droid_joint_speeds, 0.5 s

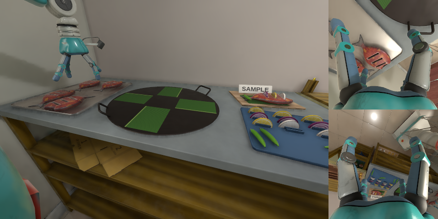R joints 144 104 -115 124 122 -99 -46, 301 -379 310, 0 0 -100, 0 100 0, 126, tips 0 -73 123, 72 0 123, 0 72 123, -72 0 123. L joints 65 116 -83 104 -72 69 -66, 308 602 121, 1 0 -100, 41 -91 1, 123, tips 0 68 123, 90 0 114, 0 -68 123, -95 0 110. Torso joints 416. Base. Head 40 27. Camera 147 59 218, 68 57 -45, 64 -77 0

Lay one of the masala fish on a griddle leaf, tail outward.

[0.00, 0.00, 0.00, 0.00, 0.00, 0.00, 0.00, 0.00, 0.000, 0.000, 0.000, 0.000, 0.000, 0.000, 0.000, 0.000, 0.000, 0.000, 0.000, 0.000, -0.29, -0.11, -0.31, -0.89, 0.47, -0.23, -0.74, 0.02, 0.000, 0.000, 0.000, 0.003, 0.000, -0.003, 0.000, 0.000, 0.000, 0.000, 0.000, 0.000, 0.000, 0.000, 0.000, 0.000, 0.00, 0.00]
